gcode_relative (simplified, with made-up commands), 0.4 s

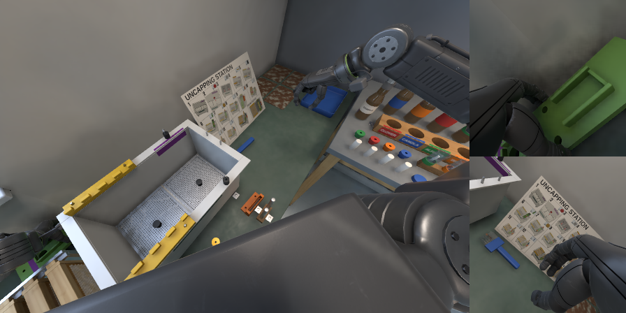R 422 -359 295, 0 0 -100, 82 58 0, 27, tips 12 19 104, 20 59 105, 5 59 105, -8 34 56, -18 33 50. L 369 486 33, -3 -3 -100, -82 -57 4, 67, tips 13 -2 105, 20 -81 106, 5 -81 105, -8 -34 49, -18 -35 44. Base. Head -19 57. Camera 118 -23 614, 51 -18 -84, -33 -94 0

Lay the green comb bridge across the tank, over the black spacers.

T1 G91 G1 X0.1 Y0.3 Z0.1
T2 G91 G1 X-3.3 Y-1.0 Z12.1 A0.0 B0.0 C0.0 S52.2
T2 M100 (ring) 0.1 -0.9 -0.8
T2 M100 (little) -0.3 -0.3 -1.1
